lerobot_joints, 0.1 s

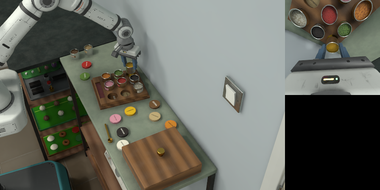R joints -4 44 90 6 40 -44, 680 58 82, 9 8 -99, -68 73 -1, 43. Torso joints 544. Base. Camera 319 -1281 1186, 22 70 -68, 94 -33 -4
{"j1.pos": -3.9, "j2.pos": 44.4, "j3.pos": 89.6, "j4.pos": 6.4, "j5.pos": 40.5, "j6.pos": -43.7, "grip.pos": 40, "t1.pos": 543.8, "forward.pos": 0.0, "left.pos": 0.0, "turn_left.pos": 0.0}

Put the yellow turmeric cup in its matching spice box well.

{"j1.pos": -3.9, "j2.pos": 46.6, "j3.pos": 89.7, "j4.pos": 6.8, "j5.pos": 38.2, "j6.pos": -44.1, "grip.pos": 29, "t1.pos": 543.9, "forward.pos": 0.0, "left.pos": 0.0, "turn_left.pos": 0.0}
